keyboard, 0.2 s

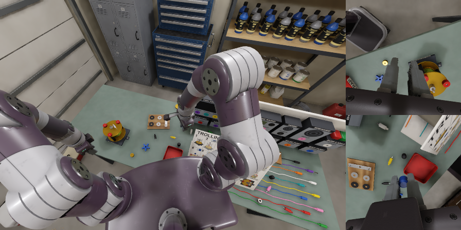R 60 629 328, 2 100 1, 39 0 -92, 17. L -410 655 211, -1 100 0, -67 -1 74, 22. Base. Camera 896, 0 84 54, 100 0 0

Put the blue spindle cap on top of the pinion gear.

R> a35 f43 s9 x17
